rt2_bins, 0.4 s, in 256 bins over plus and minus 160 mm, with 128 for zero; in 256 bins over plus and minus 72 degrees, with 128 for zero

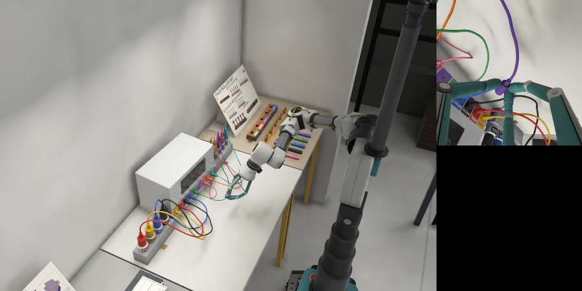R 534 103 966, 39 28 -88, -55 84 2, 6, tips 0 -20 198, 3 2 199, -4 1 200. Base. Camera -20 1346 2341, 35 -71 -62, -90 -44 0

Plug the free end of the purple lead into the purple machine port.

0 149 125 125 128 127 98 214 128 128 128 128 128 128 128 128 128 128 128 128
